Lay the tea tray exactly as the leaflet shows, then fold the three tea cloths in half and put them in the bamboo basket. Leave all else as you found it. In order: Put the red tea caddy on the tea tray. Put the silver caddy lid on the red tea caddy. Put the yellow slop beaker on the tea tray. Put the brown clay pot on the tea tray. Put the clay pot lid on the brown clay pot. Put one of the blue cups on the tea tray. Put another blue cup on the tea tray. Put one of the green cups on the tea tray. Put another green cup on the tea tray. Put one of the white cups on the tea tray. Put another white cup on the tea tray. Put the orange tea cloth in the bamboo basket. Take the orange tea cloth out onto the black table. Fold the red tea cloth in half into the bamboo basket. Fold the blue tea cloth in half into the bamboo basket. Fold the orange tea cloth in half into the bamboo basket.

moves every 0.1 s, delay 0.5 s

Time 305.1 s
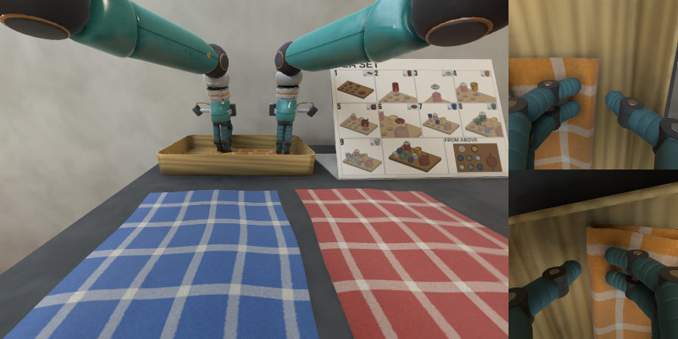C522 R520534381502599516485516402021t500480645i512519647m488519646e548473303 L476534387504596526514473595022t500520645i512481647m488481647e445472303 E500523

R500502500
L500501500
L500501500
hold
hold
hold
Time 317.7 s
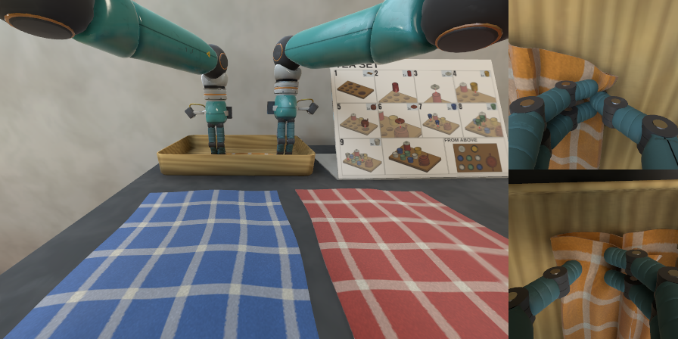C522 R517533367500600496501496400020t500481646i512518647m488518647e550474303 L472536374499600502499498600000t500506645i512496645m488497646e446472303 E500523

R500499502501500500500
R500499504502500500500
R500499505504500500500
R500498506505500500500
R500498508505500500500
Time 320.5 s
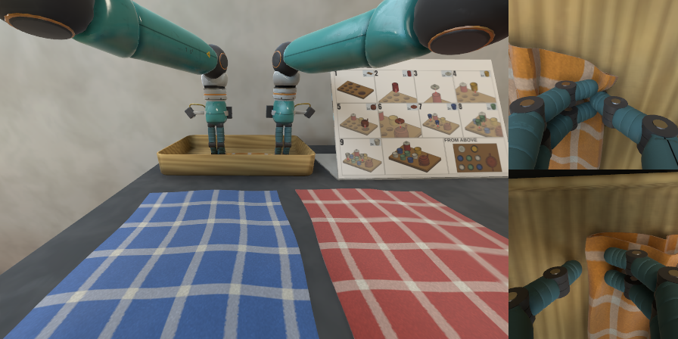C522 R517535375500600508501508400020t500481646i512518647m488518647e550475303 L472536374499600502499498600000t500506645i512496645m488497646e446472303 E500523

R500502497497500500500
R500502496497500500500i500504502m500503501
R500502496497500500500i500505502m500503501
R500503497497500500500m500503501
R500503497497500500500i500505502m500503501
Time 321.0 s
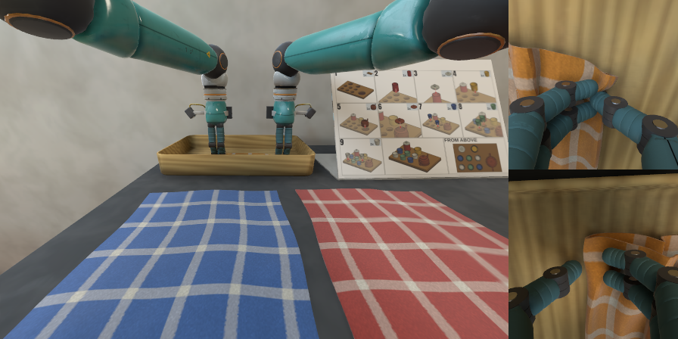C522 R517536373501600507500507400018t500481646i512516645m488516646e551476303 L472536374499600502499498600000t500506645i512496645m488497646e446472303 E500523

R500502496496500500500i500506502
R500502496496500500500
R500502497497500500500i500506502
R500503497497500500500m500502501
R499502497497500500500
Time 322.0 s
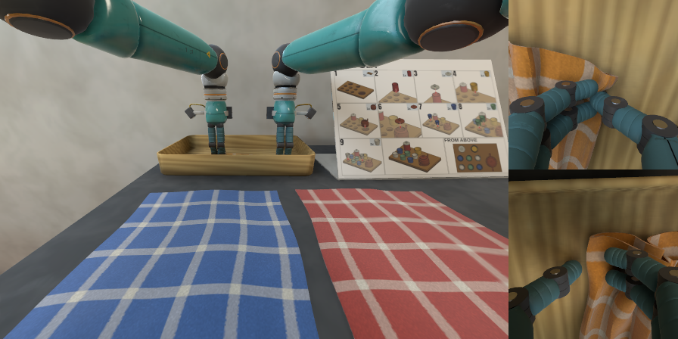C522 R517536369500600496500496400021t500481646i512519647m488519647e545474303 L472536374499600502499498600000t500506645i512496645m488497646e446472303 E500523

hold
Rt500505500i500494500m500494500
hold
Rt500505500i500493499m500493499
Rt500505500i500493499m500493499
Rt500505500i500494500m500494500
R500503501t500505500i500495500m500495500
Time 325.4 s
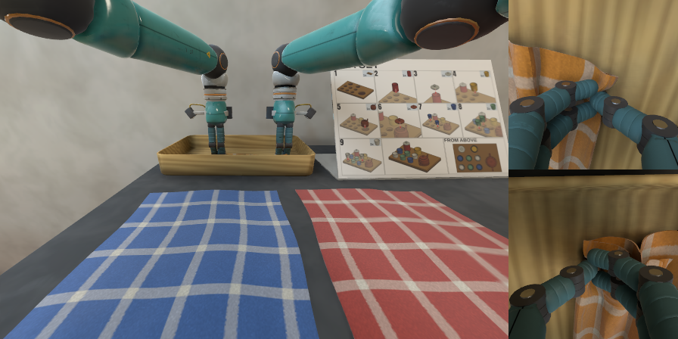C522 R517536368500600495501495400000t500495645i512503646m488505647e545474303 L472536374499600502499498600000t500506645i512496645m488497646e446472303 E500523

R501499501501501500500 L500499499
R500496501502501500500 L499496499501500500500
R500493500502500499500 L499492498502500500500
R499490499503500499500 L499489497502500499500t500474484
R500488499504501500500t500524484 L498488496502500499500
R500486499504501501500 L499486495502500500500
R499484498504500500500 L499484495502500500500
R498483496504500500500 L498482494502500500500
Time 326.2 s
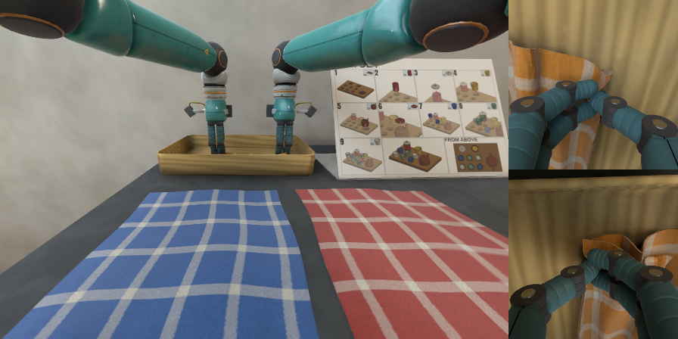C522 R517534369500600497501497400000t500496644i512503646m488504646e549474303 L472534373499600504499496600000t500505644i512496645m488497646e441471303 E500523

R498482495503500500500 L498482492502500500500
R498482494503500500500 L498482492502500500500
R498482494503500500500 L498482492502500500500
R498483494503500500500 L498483492502500500500
R498483495503500500500 L498483492503500500500
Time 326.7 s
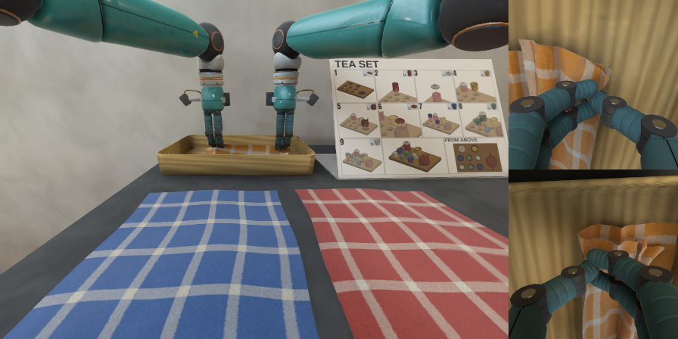C522 R516526368500600505500505400000t500497644i512503646m488504646e558474303 L471526370500600508499492600000t500505645i512496645m488497646e430468303 E500523

R498483494503500500500 L498483491503500500500
R498482493504500500500 L497483491502500500500
R498482493504500500500 L497483491502500500500
R498483494503500500500 L498483492503500500500
R498485494502500500500 L499484492
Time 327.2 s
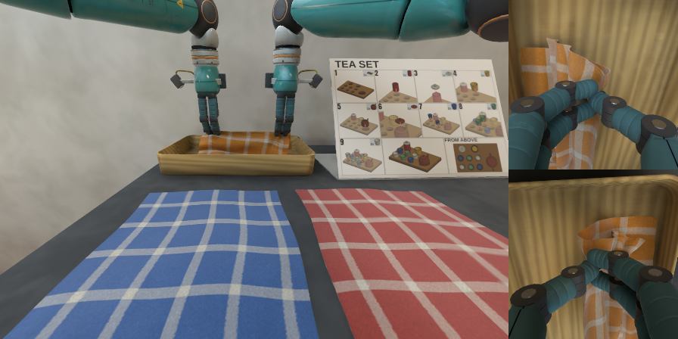C522 R515516365500599511500511401000t500497644i512503646m488504646e564472303 L470516366500599513499487599000t500505644i512496645m488497646e421463302 E500523

R498487494 L498486492501500500500
R498488494501500500500 L498487493501500500500
R499489494 L498489494501500500500
R499491495501500500500 L499490494501500500500
R499492496502500500500 L499491494502500500500
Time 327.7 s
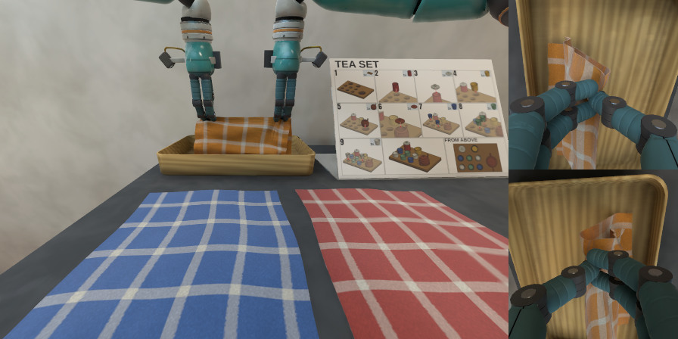C522 R514506361500598518500518402000t500497644i512503646m488504646e567469303 L469506361500598518499482598000t500504644i512496645m488497646e415459300 E500523

R499492496 L499492495
R499494496 L499494496
R499496497501499500500 L499496497
R500497498 L500497498501500500500
R500498499 L500498499
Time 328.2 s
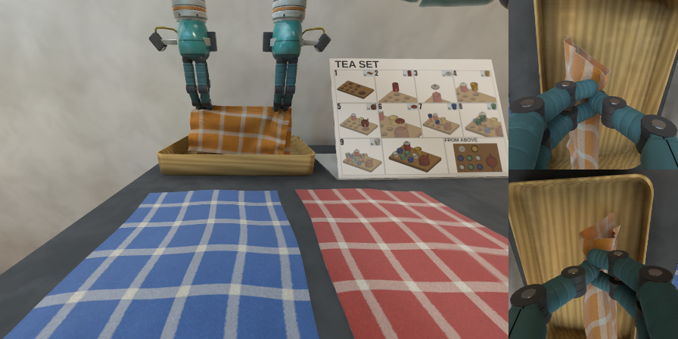C522 R513500358500598521500521402000t500497644i512503646m488504646e569467303 L468500358500598521499479598000t500504644i512496645m488497646e411456298 E500523

hold
hold
hold
L500500500
hold
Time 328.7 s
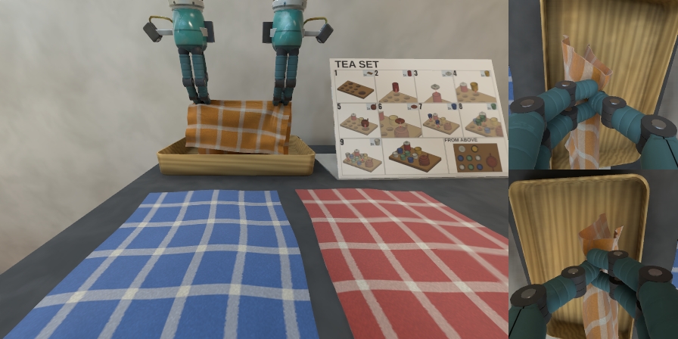C522 R513498357500598522501522402000t500497644i512503646m488504646e570466303 L468498356500597522499478597000t500504644i512496645m488497646e410455298 E500523

hold
hold
hold
hold
hold
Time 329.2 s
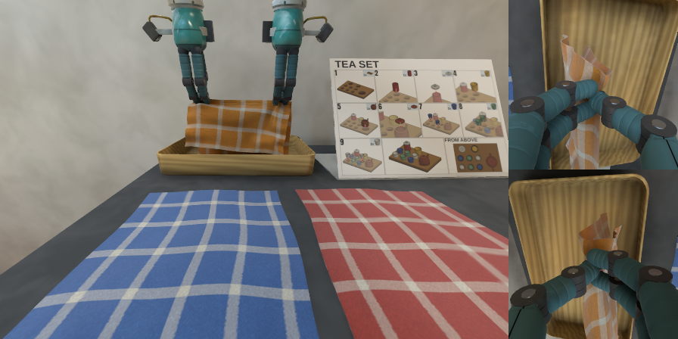C522 R513498357500598522501522402000t500497644i512503646m488504646e570466303 L468498356500597522499478597000t500504644i512496645m488497646e410455298 E500523

hold
hold
R500499502 L500499501
R500498503501500500500 L500497502
R500497504 L500495503501500500500
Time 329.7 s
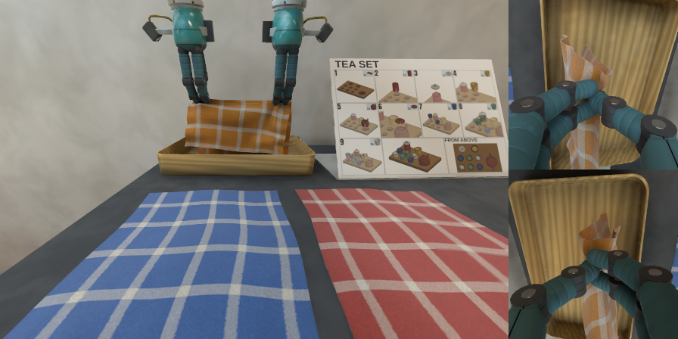C522 R513498357500598522501522402000t500497644i512503646m488504646e570466303 L468498356500597522499478597000t500504644i512496645m488497646e410455298 E500523

R500496505501500500500 L500494504
R500495506501500500500 L500493505501500500500
R500495507502500500500 L500493505501501500500
R500496509502500500500 L500492506
R499496510502500500500 L500491508502500500500
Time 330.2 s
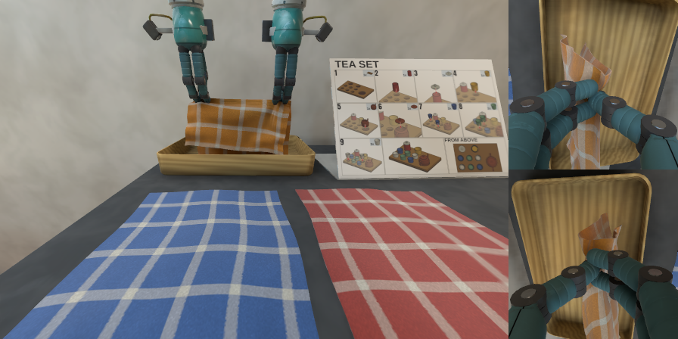C522 R513497358500597523500523403000t500497644i512503646m488504646e569465303 L468497357500597523499477597000t500504644i512496645m488497646e410454298 E500523

R499497512503500500500 L500492511
R500498514503500500500 L500493513503500500500
R501499515503500500500 L500495514504500500500
R500499516504500500500 L499497516504500500500
R500500517504500500500 L499498517504500501500
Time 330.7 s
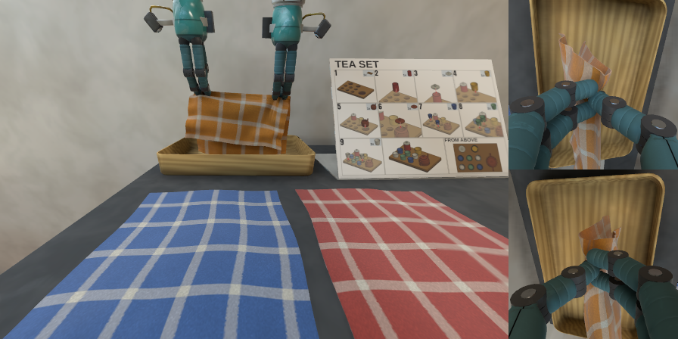C522 R513494363500597526500526403000t500497644i512503646m488504646e567463303 L468492361500597525500475597000t500504644i512496645m488496646e412452298 E500523

R500501517504500500500 L500498517504500500500
R500501517504500500500 L500499518504500500500
R500501516504500500500t500519487i500488493 L500500517504500500500
R500501516504500500500t500514490i500489494m500487492 L500500516504500500500
R500501515504500500500m500490494 L500500516504500500500
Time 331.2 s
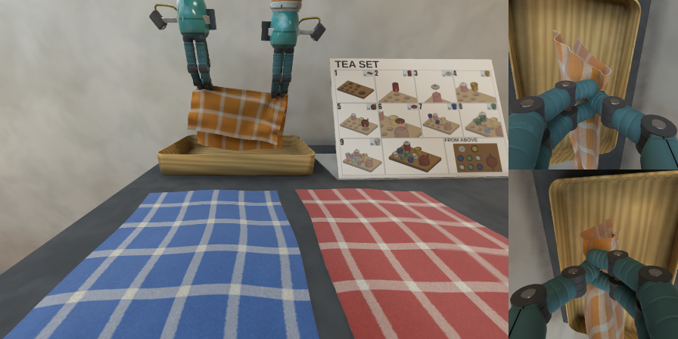C522 R513494371500595532500532405000t500497644i512502646m488504646e564462304 L468490369500595531500469595000t500504644i512496645m488496646e416451299 E500523

R500501514503500500500t500515491i500488494m500489494 L500500515504500500500
R500501513503500500500t500489506i500508504m500511505 L500500514504500500500
R499501512504500500500i500508504 L500501513503500500500
R500501511504500500500 L500501512503500500500
R500502511503500500500 L500501511503500500500
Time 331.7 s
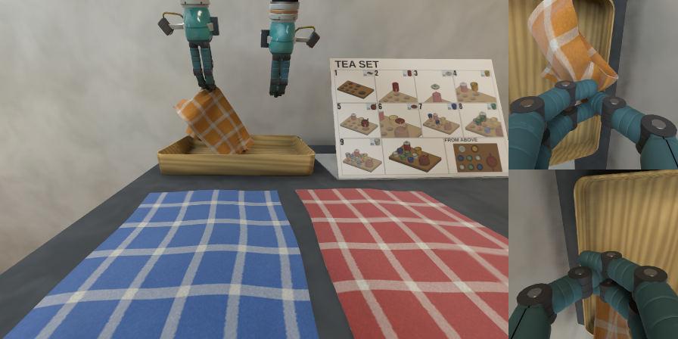C522 R513494380500592538501538408000t500506639i512496642m488493642e560461304 L468489379500593538500462593000t500504644i512496645m488496646e420451301 E500523

R500502510502500500500t500490505i500506503 L500500511503500500500
R500501509502500500500t500489504i500507503m500508503 L500501510503500500500
R500501508503500500500 L500501508503500500500
R500501507t500489504m500509504 L500501507502500500500
R500501506501500500500t500489504i500509504m500510504 L500500506502500500500
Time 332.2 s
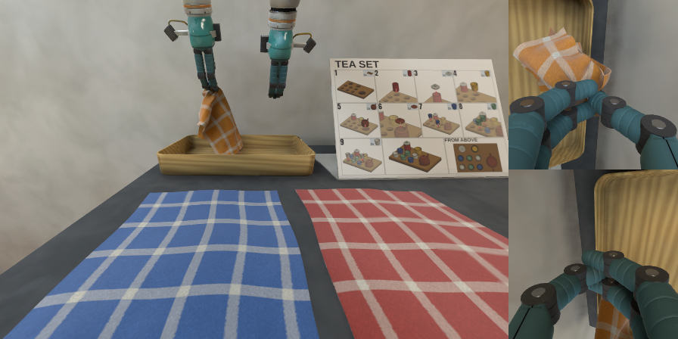C522 R513495387500590544501544410000t500505641i512498644m488497644e557461304 L468490386500590543500457590000t500504644i512496645m488496646e424452302 E500523

R499500505502500500500m500511504 L500500506
R499501504 L500501505501500500500
R500501503t500490504 L501500503501500500500
R500500503501500500500m500511505 L500500502
Rt500490503 L500500501501500500500
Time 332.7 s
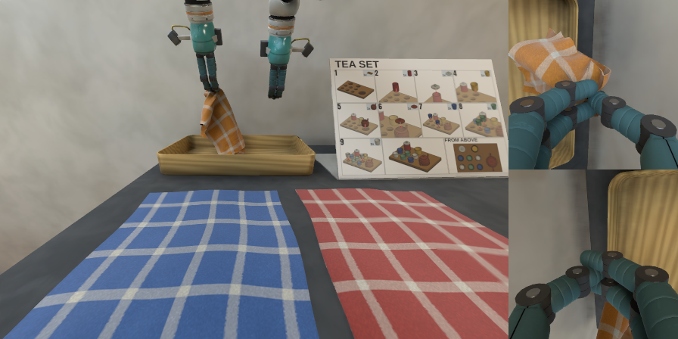C522 R513495392500588547501547412000t500503641i512497643m488495643e554460304 L468490390500588547500453588000t500504644i512496645m488496646e426452302 E500523

Ri500510505 L500500501
hold
Rt500491503
hold
Rt500491503
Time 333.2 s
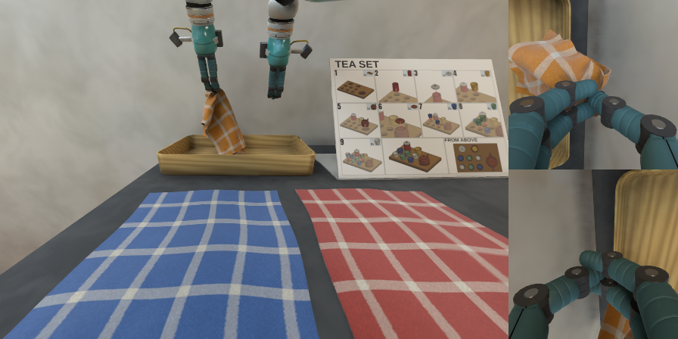C522 R513496393500587549501549413000t500503640i512496642m488495642e553460304 L468490392500587548500452587000t500504644i512496645m488496646e427453302 E500523

hold
Rt500491503
Rt500491503
R500501499499500500500t500490503 L500501499499500500500
R500502498 L500503497
R500503497498500500500t500490503 L500504496498500500500
R500505496497500500500t500490503 L499505496497500500500
R500505496497500500500 L500506495496500500500
R500507495497500500500 L500508494496499500500
R500508493496500500500t500491503 L501509493496499500500
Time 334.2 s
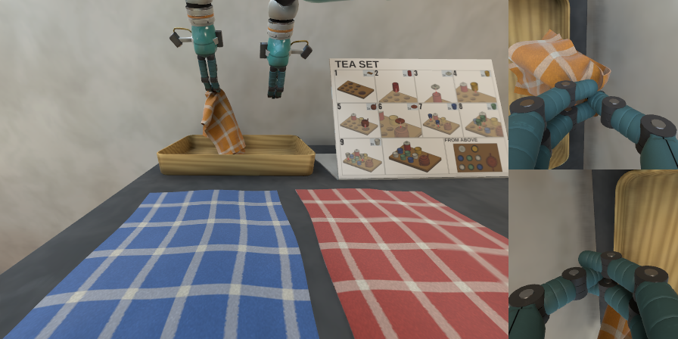C522 R513496393500588548501548412000t500501639i512496642m488493641e553461304 L468490392500588548500452588000t500504644i512496645m488496646e427453302 E500523

R500508493496500500500 L501511492496500500500
R500509492495500500500i500512506 L500511491495500500500
R500510492495500500500 L499511491495500500500
R500510492495500500500 L500510491495500500500
R500510491494500500500 L500511491494500500500
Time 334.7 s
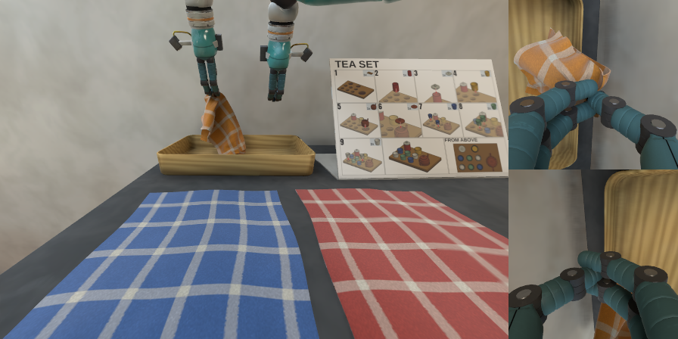C522 R513499390500590543501543410000t500500638i512495642m488492641e553462304 L468494389500590543499457590000t500504644i512496645m488496646e427454302 E500523

R500509491494500500500 L501511491494500500500
R500509492495500500500 L500512491495500500500
R500510492495500500500t500492503 L500511491495500500500
R500510492495500500500 L500511492495500500500
R500509492495500500500 L500511492495500500500
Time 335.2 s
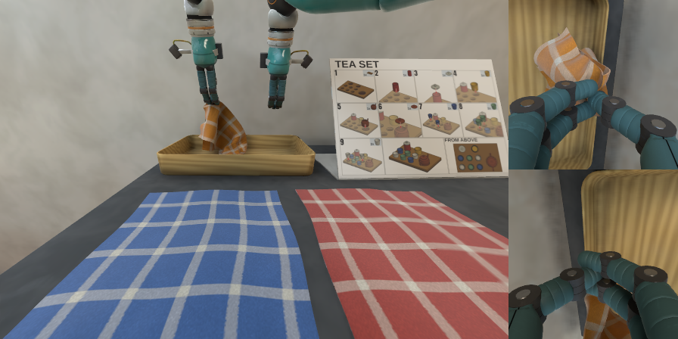C522 R513504386500594535501535406000t500500638i512495642m488492641e552464304 L468500384500594534499466594000t500504644i512496645m488496646e427456302 E500523

R500510491495500500500 L500511491495500500500
R500510491495500500500 L500511491495500500500
R500509492495500500500 L500511491495500500500
R500509492495500500500 L500511492495500500500
R500510492495500500500 L500511492495500500500
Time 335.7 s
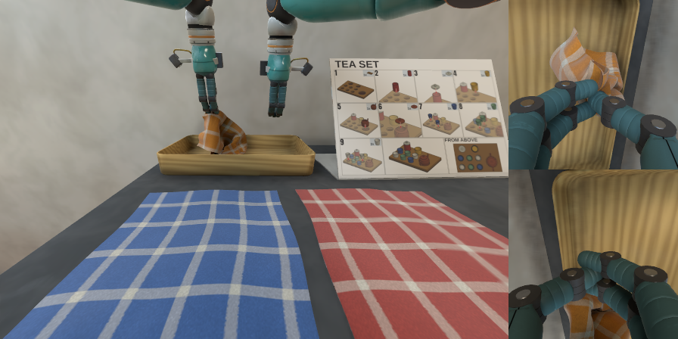C522 R513510381500597525501525403000t500500638i512495642m488492641e552466304 L468506379500597525499475597000t500504644i512496645m488496646e427459303 E500523

R500510492495500500500 L500511491495500500500
R500510491495500500500 L500511491495500500500
R500510491495500500500 L500512492494500500500
R500510492495500500500 L500512492494500500500
R500510492495500500500 L501511491495500500500
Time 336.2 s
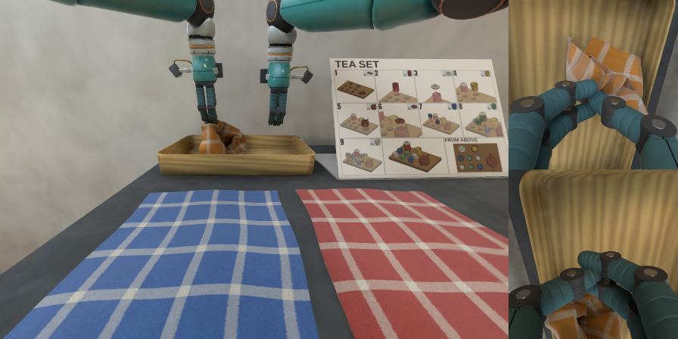C522 R513515376500599516500516401000t500500638i512495642m488492641e551468304 L468513374500599515499485599000t500504645i512496645m488496646e427462303 E500523

R500509491495500500500 L500511491495500500500
R500509492495500500500t500493503 L500511492495500500500
R500510492495500500500 L500511492495500500500
R500509492495500500500 L500511492495500500500
R500508493496500500500 L500511493495500500500
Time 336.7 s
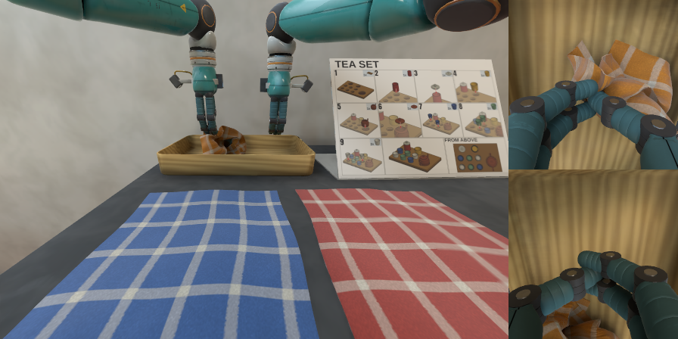C522 R513521371500600506500506400000t500500638i512495642m488492641e550471303 L468519369500600505499495600000t500504645i512496645m488496646e427465303 E500523

R500507494497500500500 L500509493495500500500
R500507495497500500500 L500508494496500500500
R500506495497500500500 L500507495496500500500
R500505495497500500500 L500507495497500500500
R500504496498500500500 L500506496497500500500
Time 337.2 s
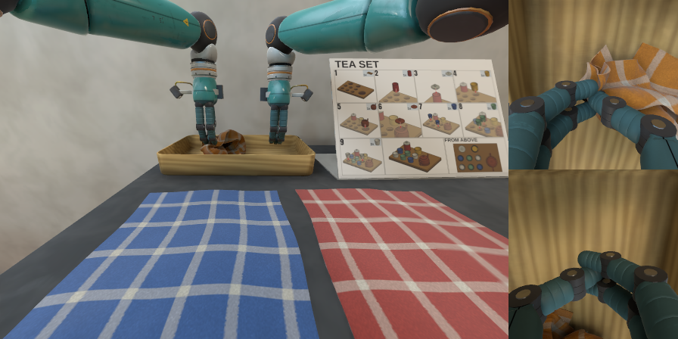C522 R513526366500600497500497400000t500500638i512495642m488492641e549473303 L468525364500600496499504600000t500504645i512496645m488497646e429468303 E500523

R500504497498500500500 L500505496
R500503498498500500500t500493503 L500503497498500500500
R500502498 L500503498
hold
hold
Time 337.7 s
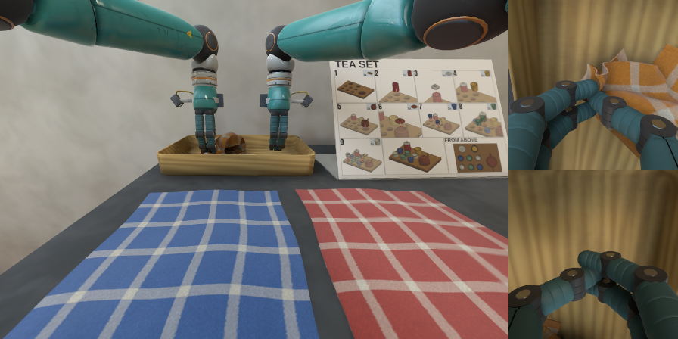C522 R513529364500600492500492400000t500500638i512495642m488492641e548474303 L468529361500599489499511599000t500504645i512496645m488497646e430470303 E500523

hold
hold
R500497500t500492504i500513507m500516508 L499498501
R500495500t500481506i500523508m500524509 L499497501501500500500
R500492499501500500500t500468506i500535508m500537509e506495501 L500496502502500500500
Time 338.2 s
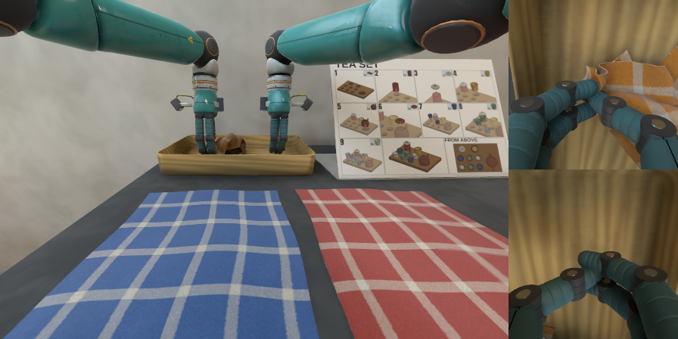C522 R513530362500599490500490401000t500500638i512495642m488492641e548475303 L468531359500599486499514599000t500504645i512496645m488497646e431471303 E500523

R500489499502500500500t500466505i500541507m500541508e510495502 L500495503502500500500
R500486499502500500500t500468504i500529502 L501493503503501500500
R499485499502500500500t500483501i500514499m500522501 L500493503503501500500
R499481499503500500500t500493500i500505498m500510499 L499491504504500500500
R500479497503500500500t500497501i500501499m500504499 L500490505504500499500
R501477494504500500500t500500501i500500499m500501499 L501489505504500499500
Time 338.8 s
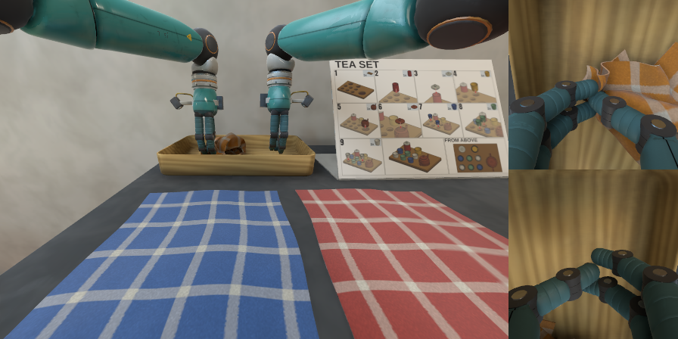C522 R513527362500600491500491400023t500479643i512522649m488515648e551473303 L468529360500599488499511599000t500504645i512496645m488497646e430470303 E500523

R500476489504500500500t500501501i500499499m500499499 L501488506505500500500
R502479482504500500500e524496500 L500488506506500500500
R503482475t500502500e529492498 L500486506506500500500
R503488471501500500500t500501501e529489497 L500484506506500500500
R503491469501500500500t500501501e529486496 L501483506507500500500
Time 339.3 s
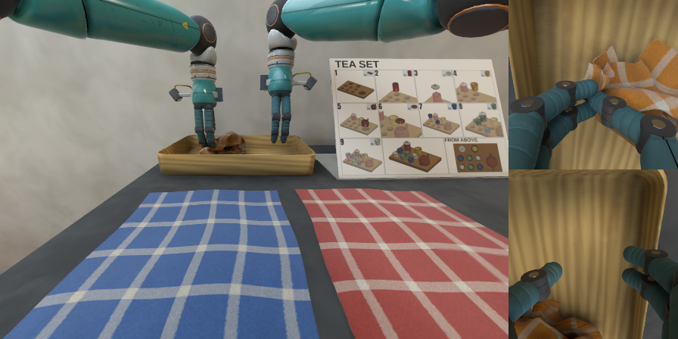C522 R513516361500600497500497400055t500463644i512535648m488535648e557471304 L468524363500600496500504600000t500504645i512496645m488497646e427468303 E500523

R504493468501500500500i500499500e527487495 L501482505507500500500
R504493467501500500500e525487494 L500480504506500500500
R503493468501499500500t500501500m500499499e522487494 L501478503505500500500
R504494468501500500500e519492494 L502479502504500500500
R505492469501500500500 L501478501504500500500
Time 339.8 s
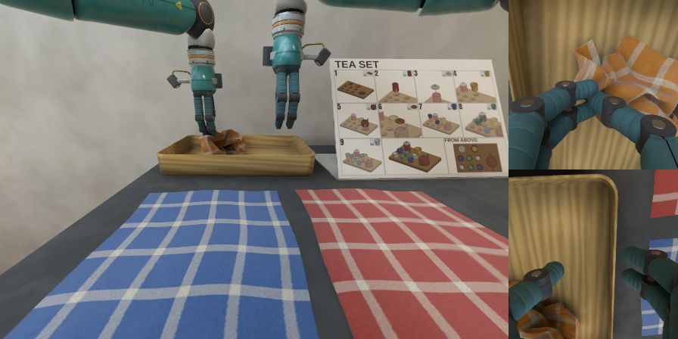C522 R514508347500600503500503400052t500465645i512534647m488534647e572466302 L468516367500600508500492600000t500504645i512496645m488496646e423464302 E500523

R506492469501500500500 L501478500504500500500
R509494470501500500500e517493493 L501478500504500500500
R513494471501500500500e521484490 L502477500505500500500
R518494474500501500500e523485488 L502478500505500500500
R522494478 L502478500504500500500
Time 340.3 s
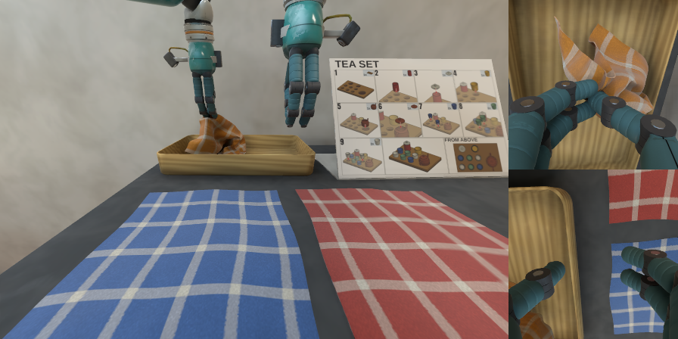C522 R516503330500600507501507400051t500466645i512533647m488533647e584460299 L469504368500598518500482598000t500504645i512496645m488496646e421458301 E500523

R526495482498502500500 L501478500504500500500
R529496485 L502477500505500500500
R530496488499502500500 L502478498505500500500
R531497490499502500500 L502478497504500500500
R531497491498502500500 L502478497504500500500
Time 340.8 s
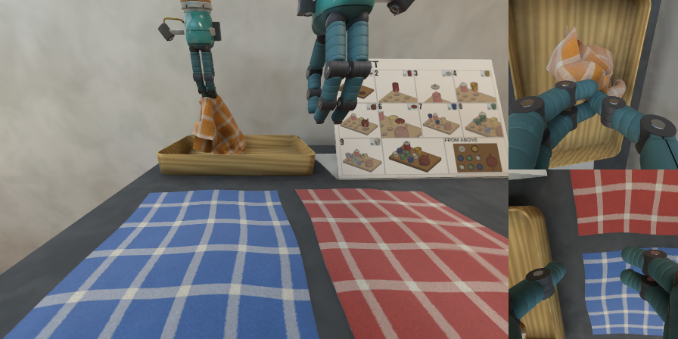C522 R524500314500600508500508400051t500466645i512533647m488533647e596455293 L470492369500597526500474597000t500504644i512496645m488496646e419452301 E500523

R531497491498502500500 L502479496504500500500
R531497491499502500500 L502478495504500500500
R531497490499502500500 L502478494504500500500
R531497490499502500500e521490470 L503479493504500500500
R530497491499502500500e519489469 L503480492504500500500
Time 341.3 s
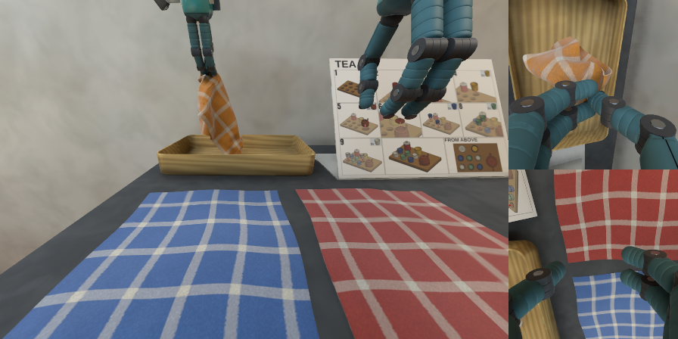C522 R541498308500600506496506400051t500466645i512533647m488533647e611453282 L471479368500594534500466594000t500504644i512496645m488496646e418447299 E500523

R531497491499502500500e517490468 L503480492504500500500
R531497490499502500500e515490467 L503479492503500500500
R531497490499502500500e514489465 L504480490503500500500
R531497491499502499500 L505481488504500500500
R531497491498502500500 L506484487504500500500
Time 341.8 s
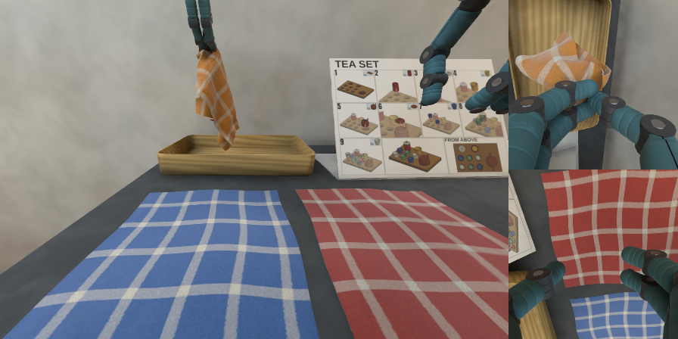C522 R558496302500600504492504400051t500466645i512533647m488533647e624449266 L472468364500591542500458591000t500504644i512496645m488496646e416441298 E500523

R531496491499502500500 L507485485504500499500
R531497491499502500500 L508488484503500497500
R532497491499502500500 L508491482501501496500
R532497491499502500500 L509494482500502495500
R531497492499502499500 L509497483500501495500
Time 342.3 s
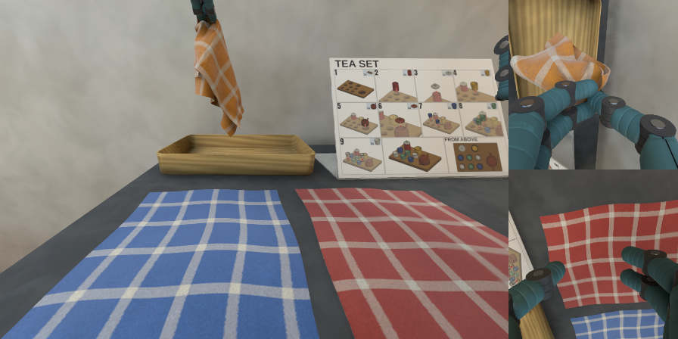C522 R576494297500600502488502401051t500466645i512533647m488533647e631443246 L475457359501588548500452588000t500504644i512496645m488496647e415436296 E500523

R531496493499503499500 L509499483500501496500
R532496493500505500500 L509499484500501497500
R532497493500505500500 L509499484500501497500i500518490
R532497494500505500500 L508500485500501496500
R531497495500505500500 L507500486500501496500
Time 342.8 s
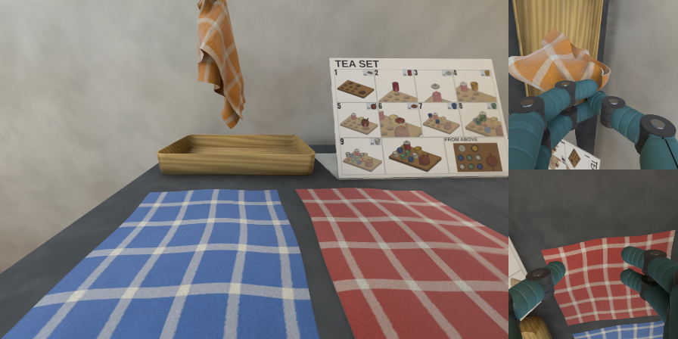C522 R593493292500600500484500401051t500466645i512533647m488533647e632436228 L480452349508586551497449586000t500504644i512495645m488496646e412435294 E500523

R530496495500505499500 L507500487500501497500
R529496495500505499500 L507500488501501497500
R527497495500505500500 L506500488
R525497496500504500500e500501494 L505500489500501498500
R524498497500504499500 L506499490500501497500
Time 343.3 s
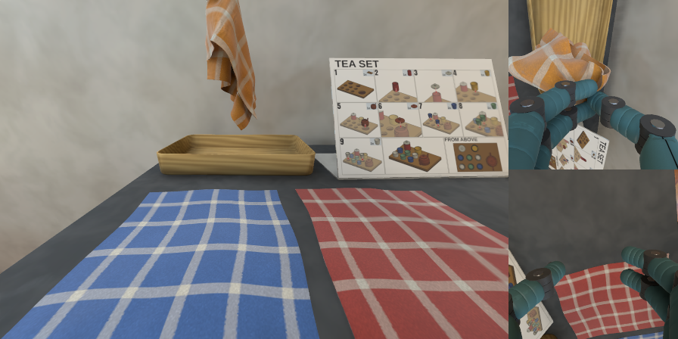C522 R611491288500600500475500403051t500466645i512533647m488533647e630431216 L484452341515585551495449586000t500503644i512495645m488496646e411435294 E500523

R522498498500504499500 L506500491
R520498497500503500500 L505500491500500498500
R518498497500503500500 L504499491500501498500
R516498497500503500500 L503500492500501498500
R514498497500503499500 L503500494
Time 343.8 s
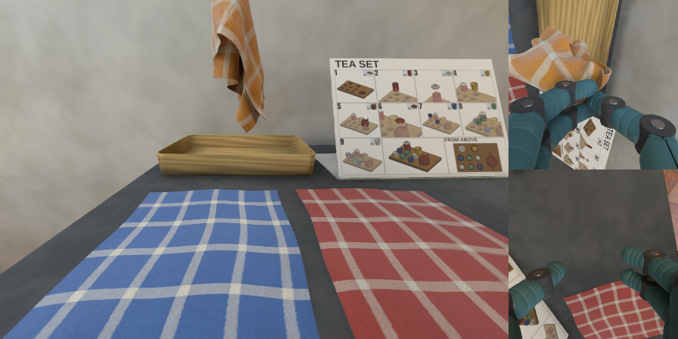C522 R626489286500600500466500406051t500466645i512533647m488533647e629430211 L488452334519583552494448585000t500503644i512495645m488496646e410436294 E500523

R512499498500502499500 L504500495500500499500
R511499499500502500500 L504500495500500498500
R509499499 L503500495
R507499499500501500500 L501500496
R505499499 L501499497
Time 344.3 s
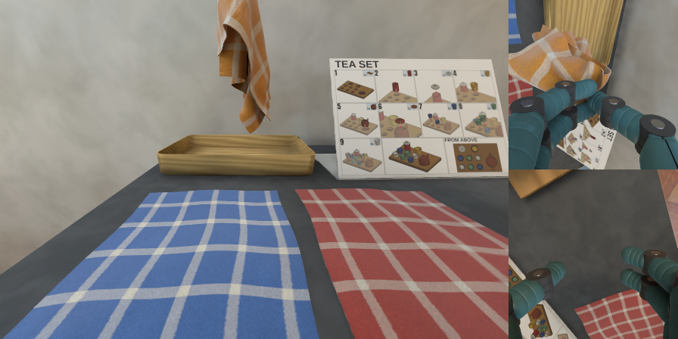C522 R635488284500600500461500408051t500466645i512533647m488533647e629429210 L490452330522583552493448585000t500503644i512495645m488496646e410436294 E500523

hold
R501500500
hold
hold
hold
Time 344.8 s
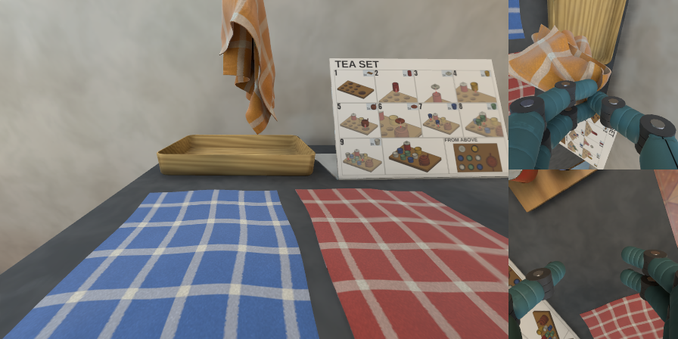C522 R640487284500600500459500409051t500466645i512533647m488533647e629429210 L492452327524582552492449585000t500503644i512495645m488496646e410436294 E500523

hold
hold
hold
hold
hold
